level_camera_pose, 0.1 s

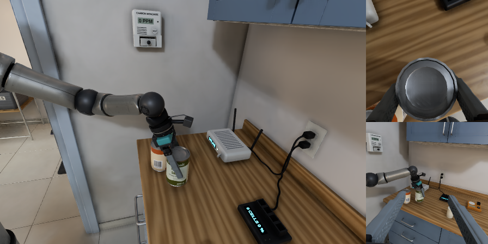R -356 151 74, 74 7 67, 67 0 -74, 80. L 18 417 458, 39 92 -2, -5 0 -100, 73. Camera 516, 3 48 87, 100 -7 0
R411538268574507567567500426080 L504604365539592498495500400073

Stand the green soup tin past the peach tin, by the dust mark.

L500607357538592496489500401063
